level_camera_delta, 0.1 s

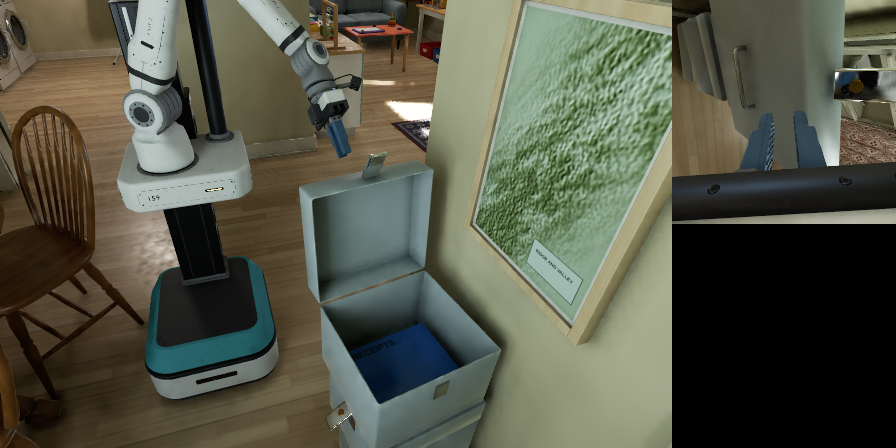R 16 396 844, 34 74 -58, 32 -67 -67, 17. Camera 1385, 0 58 81, 100 0 0

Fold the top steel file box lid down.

R500522500
